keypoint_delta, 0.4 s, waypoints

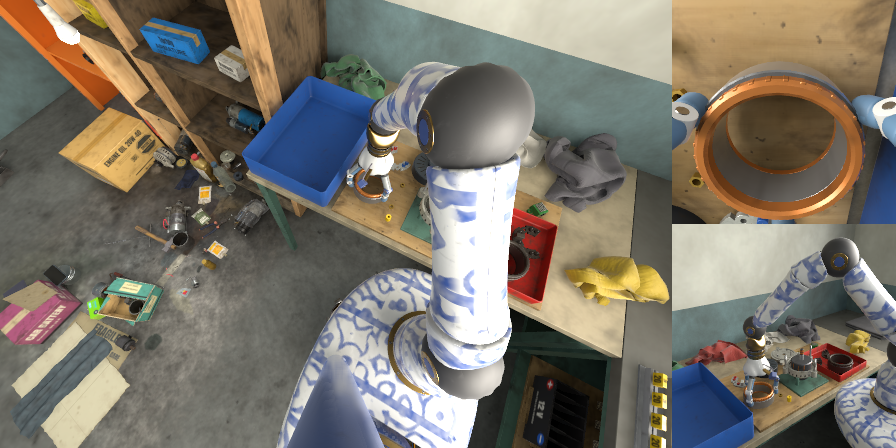R 106 655 425, 0 100 0, -53 0 85, 104, tips 0 -63 147, 50 28 147, -52 29 147. Base. Camera 710, 0 92 40, 100 0 0

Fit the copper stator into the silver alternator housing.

R509398495491500514507499488t500521500i470485496m531483496 B500500500
